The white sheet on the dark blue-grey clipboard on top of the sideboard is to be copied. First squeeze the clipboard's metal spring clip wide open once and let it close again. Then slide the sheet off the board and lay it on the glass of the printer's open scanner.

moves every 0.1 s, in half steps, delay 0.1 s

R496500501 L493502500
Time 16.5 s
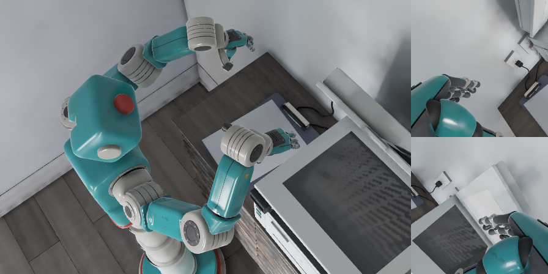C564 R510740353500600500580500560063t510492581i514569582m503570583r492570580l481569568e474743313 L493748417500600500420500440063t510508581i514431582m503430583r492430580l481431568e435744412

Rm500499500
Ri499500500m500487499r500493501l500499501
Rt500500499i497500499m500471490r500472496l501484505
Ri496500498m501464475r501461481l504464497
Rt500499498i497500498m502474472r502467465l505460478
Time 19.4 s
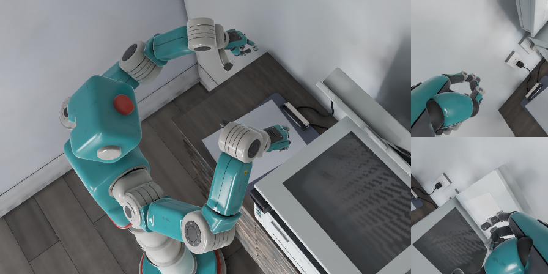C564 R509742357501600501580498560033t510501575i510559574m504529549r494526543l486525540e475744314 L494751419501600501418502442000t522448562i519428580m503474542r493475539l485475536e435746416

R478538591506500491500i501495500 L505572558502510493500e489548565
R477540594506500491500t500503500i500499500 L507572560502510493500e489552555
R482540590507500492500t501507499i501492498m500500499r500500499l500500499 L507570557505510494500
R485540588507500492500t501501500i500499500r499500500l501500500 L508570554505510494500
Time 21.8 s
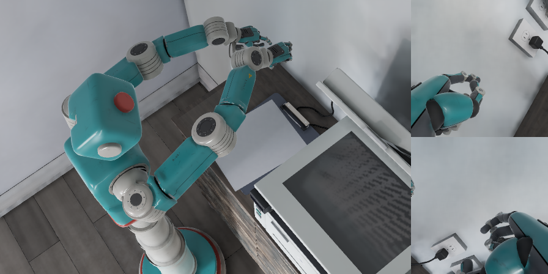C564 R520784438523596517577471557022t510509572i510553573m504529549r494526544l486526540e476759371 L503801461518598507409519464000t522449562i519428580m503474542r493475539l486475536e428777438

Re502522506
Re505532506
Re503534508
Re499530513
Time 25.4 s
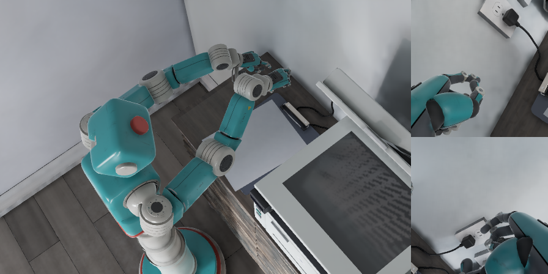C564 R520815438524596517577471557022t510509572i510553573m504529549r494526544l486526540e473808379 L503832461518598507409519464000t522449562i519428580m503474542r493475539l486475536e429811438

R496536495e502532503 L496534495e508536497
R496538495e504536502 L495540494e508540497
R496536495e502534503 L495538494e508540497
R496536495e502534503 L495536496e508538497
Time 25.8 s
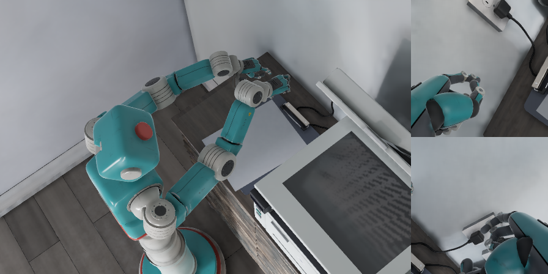C564 R520823438524596517577471557022t510509572i510553573m504529549r494526544l486526540e473817380 L503841461518598507409519464000t522449562i519428580m503474542r493475539l486475536e429820439

R495536494e502536503 L495534496e508538497
R495534494e502534503 L495534496e508536497
R496534495e502532503 L496534495e508534497
R496532495e502530503 L496532495e507534500
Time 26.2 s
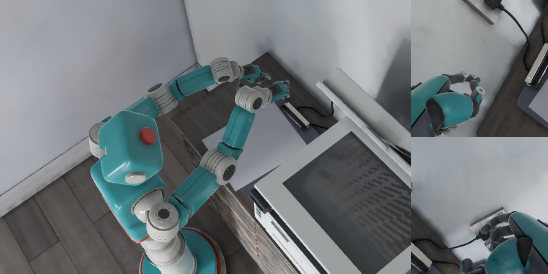C564 R520831438524596517577471557022t510509572i510553573m504529549r494526544l486526540e473826380 L503848461518598507409519464000t522449562i519428580m503474542r493475539l486475536e429829439

R498536494e502536503 L496534495e507538500
R496540495e502540503 L496538495e507542500
R496542495e504540502 L496538495e506544498
R496538495e504538502 L495538496e506542498
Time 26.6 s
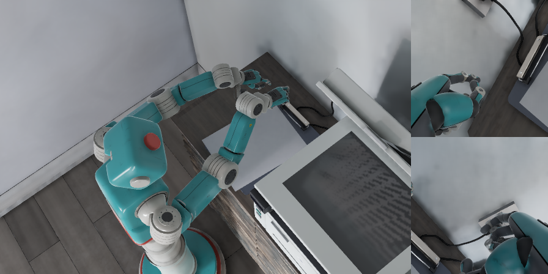C564 R520839438524596517577471557022t510509572i510553573m504529549r494526544l486526540e473835381 L503856461518598507409519464000t522449562i519428580m503474542r493475539l486475536e430838439

R496536495e502536503 L495536496e506540498
R496536495e502538503 L495536496e506540498
R496536495e502538503 L496536495e509540498
R498538494e502538503 L496538495e509542498
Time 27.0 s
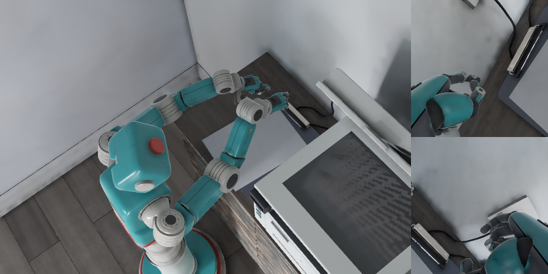C564 R520847438524596517577471557022t510509572i510553573m504529549r494526544l486526540e474844381 L503864461518598507409519464000t522449562i519428580m503474542r493475539l486475536e430847440

R496536495e502538503 L496536495e509540498
R496534495e504536505 L496532495e509538498
R496526495e504530505 L496524498e510536500
R496516495e504520505 L498516497e509528498
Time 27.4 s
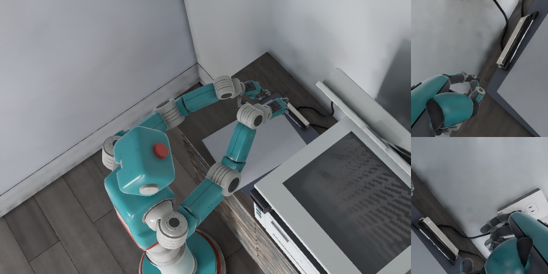C564 R520854438524596517577471557022t510509572i510553573m504529549r494526544l486526540e474853381 L503872461518598507409519464000t522449562i519428580m503474542r493475539l486475536e430857440

R496508495 L496508495e508514497
Le506502495
hold
hold
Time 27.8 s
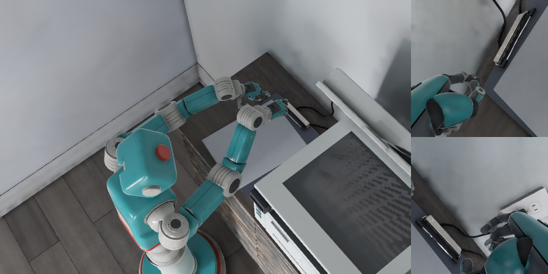C564 R519856438524596517577471557022t510509572i510553573m504529549r494526544l486526540e475856382 L503873461518598507409519464000t522449562i519428580m503474542r493475539l486475536e431861440

R499500496 L498500497
hold
L500502497
L506508495502498499500
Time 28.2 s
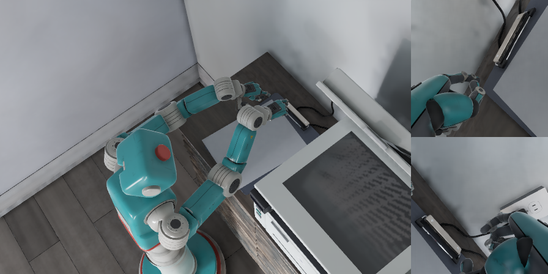C564 R520856438524596517577471557022t510509572i510553573m504529549r494526544l486526540e475856382 L503873461518598507409519464000t522449562i519428580m503474542r493475539l486475536e431861440

L516518495502498496500
L526526495502498496500
L528528494502498496500
L524526495504498495500
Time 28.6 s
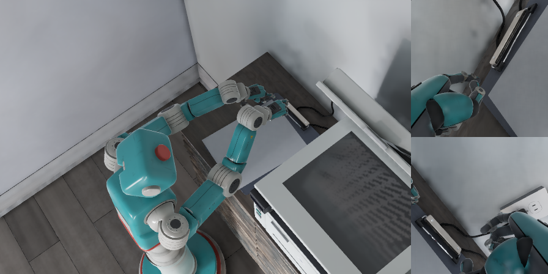C564 R520856438524596517577471557022t510509572i510553573m504529549r494526544l486526540e475856382 L508878460520598508410522463000t522449562i519428580m503474542r493475539l486475536e434861438

L515524494
L506522495
L499518496
L495514496
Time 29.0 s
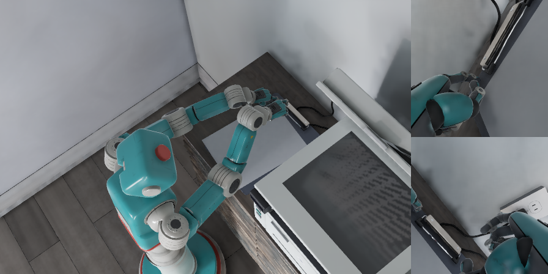C564 R520856438524596517577471557022t510509572i510553573m504529549r494526544l486526540e475856382 L512883460522597509410524463000t522449562i519428580m503474542r493475539l486475536e437860434

L495508496
hold
hold
hold
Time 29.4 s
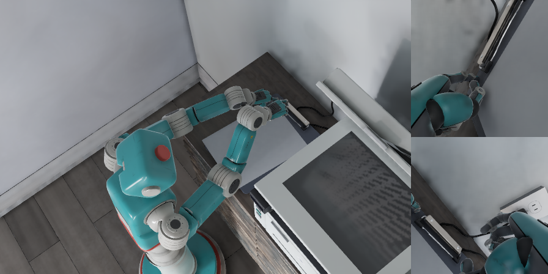C564 R520856438524596517577471557022t510509572i510553573m504529549r494526544l486526540e475856382 L512884460522597510410524463000t522449562i519426579m503474542r493475539l486475536e437860434

R498500497 L494502495i500502501
L494506495
hold
L495506496
hold
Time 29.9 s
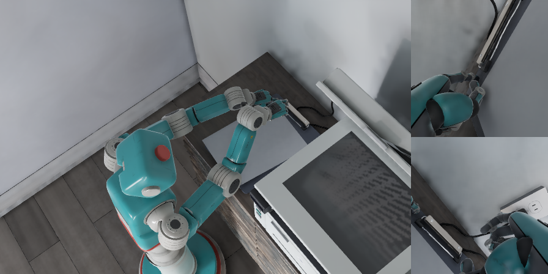C564 R520856438524596517577471557022t510509572i510553573m504529549r494526544l486526540e475856382 L512885460523597510410525463000t522449562i519425579m503474542r493475539l486475536e437861434

Li500504502
L492506493
L488506491i500505502
L485506489i500506503
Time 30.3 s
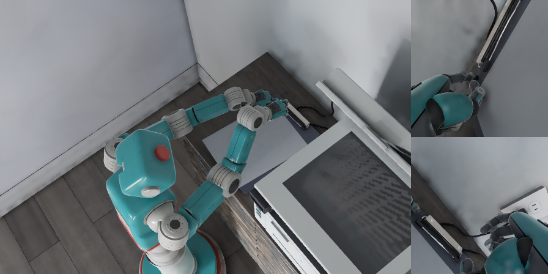C564 R520856438524596517577471557022t510509572i510553573m504529549r494526544l486526540e475856382 L512885460523597510410525463000t522449562i519424579m503474542r493475539l486475536e437861434

L482506486i500508503
L484504485
Li500512505
Li501511505
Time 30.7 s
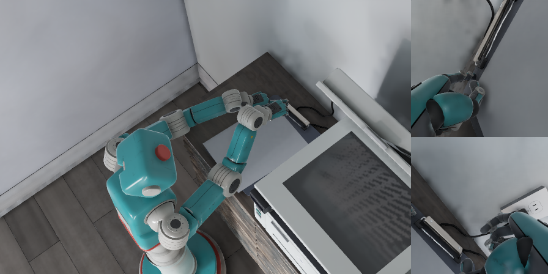C564 R520856438524596517577471557022t510509572i510553573m504529549r494526544l486526540e475856382 L510886459523597510411525463000t522449562i519420577m503474542r493475539l486475536e434865436

Li500512505
Li500514505
Rt503501501i500502501 Li499515505
Rt518511503i500512503m500501511r500500504 Li499515505
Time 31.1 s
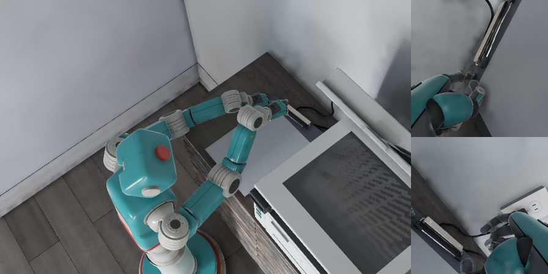C564 R520856438524596517577471557022t510509572i510553573m504529549r494526544l486526540e475856382 L509886458523597510411525463000t522449562i520421577m503474542r493475539l486475536e434865436

Rt531525498i502526501m499518529r499504520l500500509 Li499515505
Rt531539487i504534493m498552529r497531534l495515526 Li499516505
Rt515544477i506525491m499565509r493565518l488543524 Li499517506
Rt496538477i506515490m500553487r495562500l487553506 Li499518506
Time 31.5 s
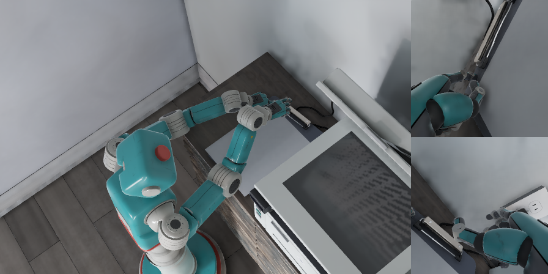C564 R520856438524596517577471557025t546538567i513585572m502562584r491542575l485532560e475856382 L510886458523597510411525463000t522449562i519422578m503474542r493475539l486475536e434865436

Rr499536487l492539490
Rt492509495i502502498m501507493l498515490 Li499520506
Rt496499504i501496504m501489508r501495503l500503497 Li499521505
Rt495493509i501488511m501450513r503464512l502486509 Li498522505
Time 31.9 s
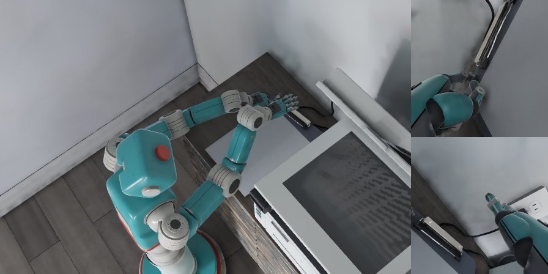C564 R520856438524596517577471557019t539568549i517593565m503599569r488592568l473579558e475856382 L510886458523597510411525463000t522449562i519423578m503474542r493475539l486475536e434865436

Rt491488511i502484512m500430489r505437495l508457506 Li498523505
Rt486487509i501484510m500445465r504443468l511447484
Rt488491506r504470463l509464468
Rt493495502l505489473 Li498523505
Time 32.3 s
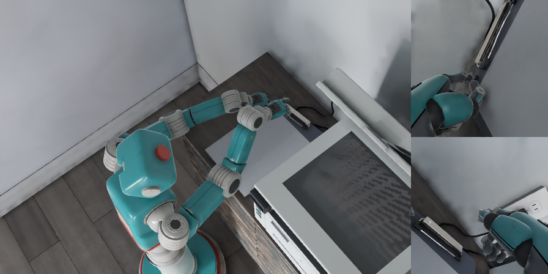C564 R520856438524596517577471557000t526555561i519576578m503527554r494525554l482528556e475856382 L510885458524597510411526463000t522449562i519424579m503474542r493475539l486475536e434865436

Rt497498500i500498501l502500490
Rt499498500m500500496r500500496l501501497 Li498524505
R501506494500498500500t500499500r500501497l500500498
R508518491498494501500r500501497
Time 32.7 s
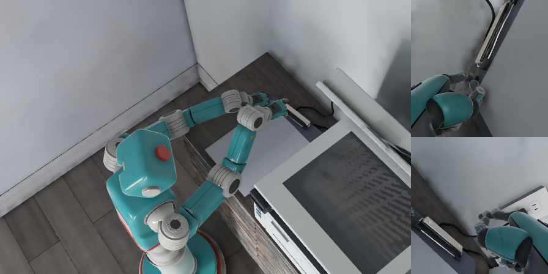C564 R520856438524596517577471557000t521552562i519573580m503526544r493524541l486525537e475856382 L510885458524597510411526463000t522449562i519425579m503474542r493475539l486475536e434865436

R519536486498492501500e522512479 Li498524504
R530552483497488502500e531512467 Li498525504
R533562481496486505500e528512467
R531562482496484505500e519508476 L493508498i498526504
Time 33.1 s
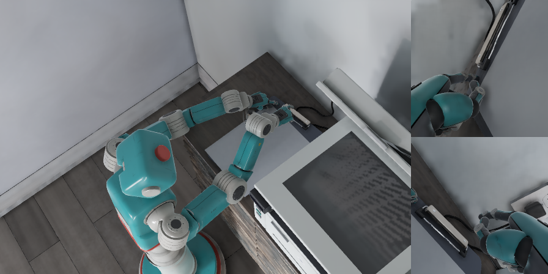C564 R525865435521596517573473563000t522552562i519572580m503526542r493525539l485525536e478859378 L510885458524597510411526463000t522449562i519426579m503474542r493475539l486475536e434866436

R526558488498488504500
R516552495
R506542501500498500500 Li497526503
R500530503
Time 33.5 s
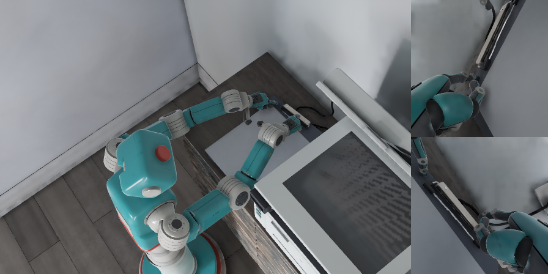C564 R530877434517597517569476568000t522552562i519572580m503526542r493525539l485525536e481862374 L510885458524597510411526463000t522449562i519426580m503474542r493475539l486475536e434866436

R498518501
hold
hold
hold
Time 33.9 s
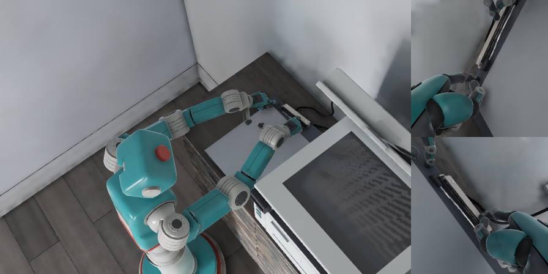C564 R531881435517597517569476568000t522552562i519572580m503526542r493525539l485525536e480862374 L510885458524597510411526463000t522449562i519427580m503474542r493475539l486475536e434866436

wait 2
R492498496
R491496494
hold
R495498496
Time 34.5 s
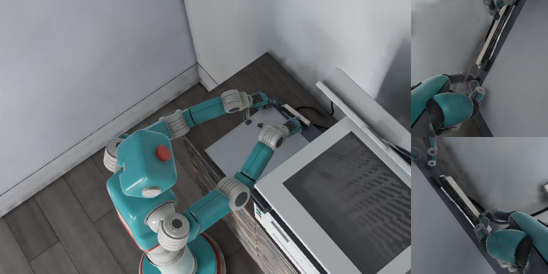C564 R530880434517597517569476568000t522552562i519572580m503526542r493525539l485525536e480863374 L510885458524597510411526463000t522449562i519427580m503474542r493475539l486475536e434866436

hold
hold
R496502498
R496506498
R496508498
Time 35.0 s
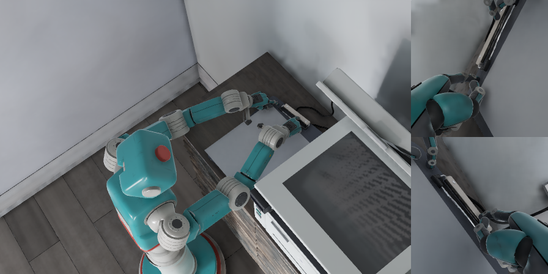C564 R530881434517597517569476568000t522552562i519572580m503526542r493525539l485525536e480863374 L510885458524597510411526463000t522449562i519427580m503474542r493475539l486475536e434866436

R496508498
R496510498
R496498498 L496498498500500500500
hold
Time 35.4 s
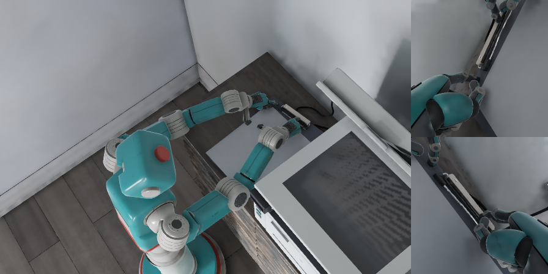C564 R530882434518597518569475568000t522552562i519574579m503526542r493525539l485525536e480864374 L509885458524596510411526463000t522449562i519428580m503474542r493475539l486475536e434866436

Li498521502
Li498519501
Li498518501
hold
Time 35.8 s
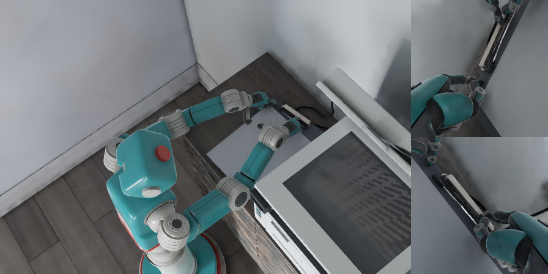C564 R530882435517597517569476568000t522552562i519573580m503526542r493525539l485525536e480863374 L510884458525596510411527463000t522449562i519435582m503474542r493475539l486475536e433865436

Li497516501
R494498495 Li497515501
R492500493 Li498514502
R494504495 L494508499i498513502
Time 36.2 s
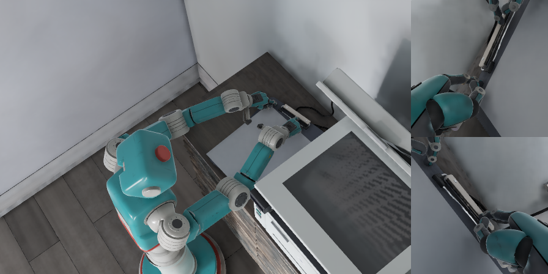C564 R530881434517597517569476568000t522552562i519573580m503526542r493525539l485525536e480864374 L510884458525596510411527463000t522449562i519435582m503474542r493475539l486475536e433866436

R495506496 Li498512502
R496508498 Li498511501
R496508498 Li498510501
R496508498 Li498509501
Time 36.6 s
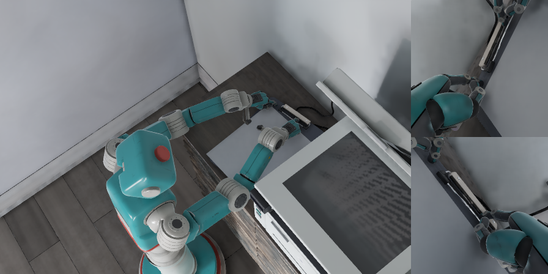C564 R530883434517597517569476568000t522552562i519573580m503526542r493525539l485525536e480865374 L510884458526596510411528463000t522449562i519434582m503474542r493475539l486475536e433865436

R496506498
R498504497 Li498508501
Li497507501
Ri500498501 Li497507501
R497502500 Li498506501
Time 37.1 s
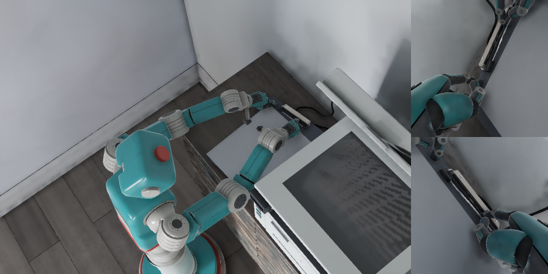C564 R530884434518597517569475568000t522552562i519574579m503526542r493525539l485525536e480865373 L510884458525596510411527463000t522449562i518433582m503474542r493475539l486475536e434865436

Li498506501
R496498498500500500500i499497501 L497498500500500500500i498505501
Li498504501
R498500497 L496500498
Ri500498501
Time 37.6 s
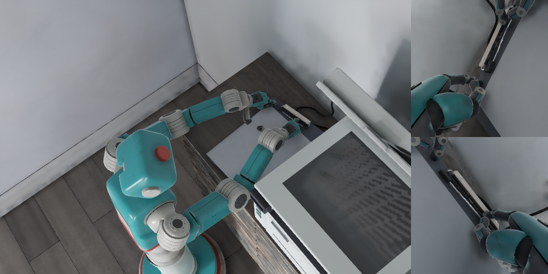C564 R530884434518597518569475568000t522552562i519573580m503526542r493525539l485525536e480865373 L510884458526596510411528463000t522449562i518434582m503474542r493475539l486475536e434865436

Li499502500
Li499501500
R495500496498500501500 Li499500500
R492500496497500502500 L493500498500502503500i500499500
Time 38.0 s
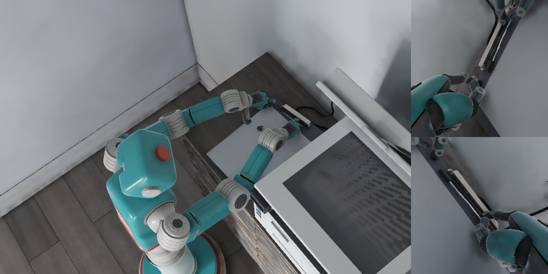C564 R530884434518597518569475568000t522552562i519573580m503526542r493525539l485525536e480865373 L510884458526596510411528463000t522449562i518433581m503474542r493475539l486475536e433866436

R491500494495502504500 L490500497500504503500i500498500
R486498491496502505500 L486500495498506504500i500498500
R482498489495502506500i500496501 L485500493499508506500i500497499
R481498487493502508500 L484498492498510507500
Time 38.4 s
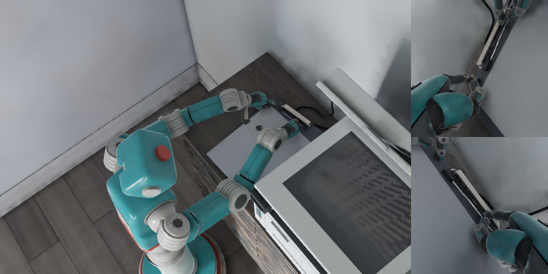C564 R528884433515598515570479568000t522552562i519576579m503526542r493525539l485525536e480866373 L509884458524597508409525466000t522449562i518428580m503474542r493475539l486475536e433866437

R482498486493502508500 L481498491498510507500i501499500
R482498486493502508500 L481500491499510506500i501500500
R482500486492502506500 L484500492499510506500
R481500487492502506500 L486498491498510507500i501501500
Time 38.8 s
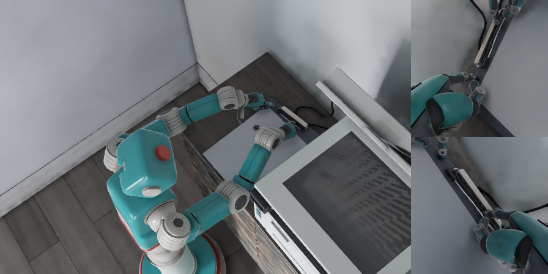C564 R525884431510599510572486567000t522552562i519576578m503526542r493525539l485525536e480867373 L506884457520598506406521473000t522449562i519425579m503474542r493475539l486475536e431867438

R482500489493502508500 L484498492499510508500i501503501
R483500487493502508500i501491504 L484500492500510507500
R483498487492500509500i501490504 L484500492499512506500i501504502
R483498487492500509500i501490504 L486498491498512507500i501504502
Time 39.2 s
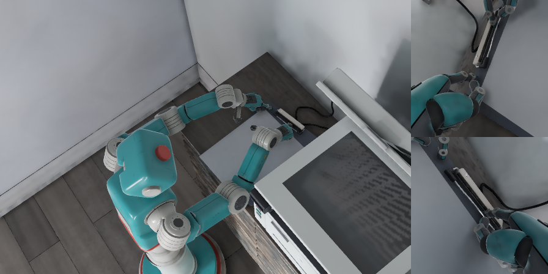C564 R522884429505600505574493567000t522552562i519574579m503526542r493525539l485525536e479868373 L503884455516599504403516480000t522449562i519426580m503474542r493475539l486475536e430866439

R483496487493502508500i499492503 L487498492498510507500i500502501
R485496489495502506500 L488498494499508506500
R488498491496502505500 L489500496
L492500496i499502500
